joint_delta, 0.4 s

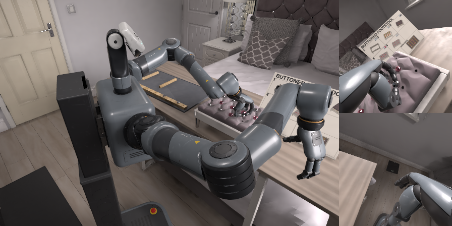R joints 102 100 -90 111 101 -96 120, 515 -394 243, 2 45 -89, 0 -89 -45, 96, tips 17 -13 122, 29 102 125, 6 107 124, -18 107 121. L joints 101 41 -91 108 63 -76 100, 582 -49 163, 1 0 -100, -100 -8 -1, 7, tips 17 -30 107, 25 -61 108, 6 -45 63, -13 -42 57. Torso joints 622. Base. Camera -56 -713 767, 31 77 -56, 92 -38 -2

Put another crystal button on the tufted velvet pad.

Rt500500500i501503498m500500500r500500500 L494492494497485505505493t502493498i500507497m500500500r500501501 B500500500
